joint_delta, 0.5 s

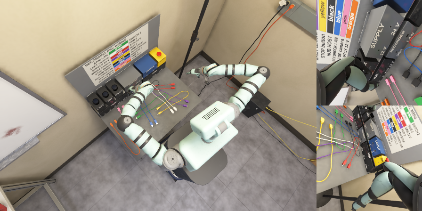R joints 113 105 -118 131 79 -43 31, 431 -332 200, 15 -21 -97, 82 57 0, 61, tips 13 -11 103, 13 89 104, 5 37 63. L joints 103 41 -96 90 96 -106 110, 572 148 185, -9 42 -90, -98 -19 1, 12, tips 13 -22 105, 13 -57 105, 5 -37 63. Torso joints 264. Base. Camera 108 336 1304, 24 -25 -94, -61 -79 6

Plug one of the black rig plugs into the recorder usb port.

R500500500500500500500499t500500500i500500500m500500500 L412373443360436503524501t500500500i500500500m500499500 B500500500
